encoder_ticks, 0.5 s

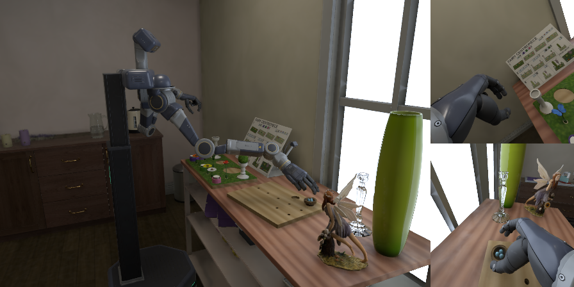R joints 38 48 -23 38 -26 -44 101, 638 -605 94, 56 -13 -82, -7 -99 11, 68, tips 15 5 124, 24 88 126, 6 88 125, -10 40 66, -21 39 60. L joints 83 38 -46 135 56 -92 3, 403 300 334, 34 -4 -94, -93 11 -34, 28, tips 15 -26 124, 23 -68 125, 6 -69 125, -10 -41 66, -21 -39 59. Torso joints 652. Base. Camera -204 -1652 638, 34 90 -25, 93 -36 -2
2486,2592,1782,2483,1754,1544,3195,68,15,5,124,24,88,126,6,88,125,-10,40,66,-21,39,60,2995,2486,1519,3582,2681,1002,2083,28,15,-26,124,23,-68,125,6,-69,125,-10,-41,66,-21,-39,59,652,0,0,2048

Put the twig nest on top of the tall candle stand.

2478,2602,1779,2427,1724,1579,3242,68,14,5,124,24,88,126,6,89,125,-10,40,66,-21,39,60,2995,2486,1519,3582,2681,1002,2083,28,15,-25,124,23,-68,125,6,-69,125,-10,-41,65,-21,-39,59,652,0,0,2048
